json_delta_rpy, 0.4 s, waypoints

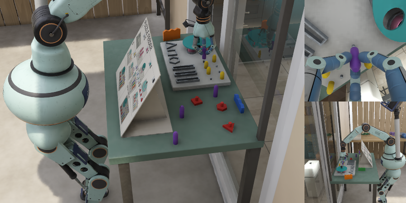R 598 122 82, 8 1 -100, 95 31 8, 13, tips 0 -15 146, 13 7 146, -12 7 146. Base. Camera 219 -1295 978, 7 77 -63, 99 -12 -3

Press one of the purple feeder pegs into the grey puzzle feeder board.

{"arm": {"position": {"x": 0.3, "y": -1.0, "z": -7.6}, "rotation": {"roll": -0.2, "pitch": -0.2, "yaw": -0.2}, "grip": 0.00, "thumb": {"thumb_x": 0.0, "thumb_y": 15.0, "thumb_z": -8.0}, "index": {"index_x": -19.0, "index_y": -11.0, "index_z": -12.5}, "middle": {"middle_x": 18.5, "middle_y": -11.0, "middle_z": -12.5}}, "base": {"forward": 0.2, "left": -0.3, "turn_left": 0.0}}
